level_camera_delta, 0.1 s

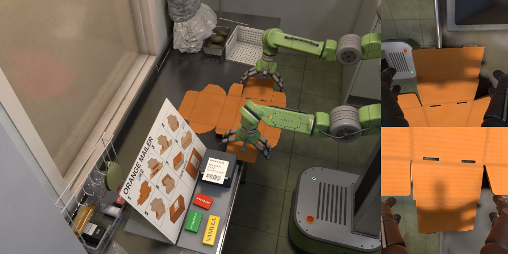R 273 1186 1277, -12 99 -11, -97 -9 24, 126, tips 18 -94 133, 18 94 133, -18 95 133, -18 -95 133. L 162 1186 915, -2 99 15, -94 -7 34, 126, tips 18 94 133, 18 -95 133, -18 -93 134, -18 95 133. Base. Camera 1998, -4 75 66, 100 5 0

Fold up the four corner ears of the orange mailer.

R499498496500504498500t500500500i500501499m500500500r500500500 L500498504499496498500t500500500i500500500m500499499r500499500 B500500500
